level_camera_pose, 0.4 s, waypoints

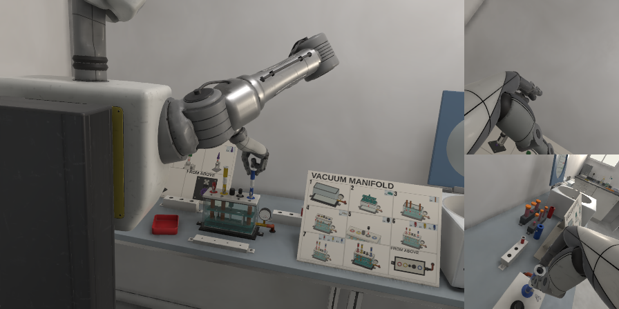R 103 377 1161, 1 96 28, 100 1 -6, 2, tips 16 36 134, 17 61 135, 7 47 74, -11 45 65. L -314 194 1265, 89 16 43, 35 38 -86, 104, tips 9 10 133, 25 -112 135, 7 -113 135, -11 -113 131. Base. Camera 1416, 2 27 96, 100 -7 0
R526594540501596528600501494002t500500500i500500500m500500500r500500500 L421548566589516543535538414104t500500500i500500500m500500500r500500500 B500500500

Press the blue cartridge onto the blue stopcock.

R526597540501596527600501494000t503529488i505472486m500500495r500501497
